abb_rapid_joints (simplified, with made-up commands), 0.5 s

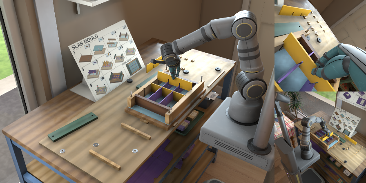R joints -38 9 -18 117 -38 70 117, 408 14 122, -3 -4 -100, 17 -98 3, 0, tips 15 34 105, 18 47 105, 3 45 105. Torso joints 541. Base. Camera -190 1119 879, 49 -67 -56, -81 -59 -1
MoveAbsJ [-37.7,8.8,-17.9,116.5,-37.8,69.9,117.4], v10, fine, tool0;
g_MoveTo 0.0;
Set_thumb [14.7,34.2,104.7];
Set_index [17.6,47.0,105.4];
Set_middle [3.3,45.1,105.3];
Set_torso [541.4];
Set_base [0.0,0.0,0.0];

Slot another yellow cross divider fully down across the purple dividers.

MoveAbsJ [-37.5,11.6,-17.8,118.3,-38.1,66.2,119.9], v50, fine, tool0;
Set_thumb [14.9,43.6,101.5];
Set_index [16.9,40.9,103.4];
Set_middle [3.5,41.5,103.6];
Set_base [0.0,0.1,0.0];
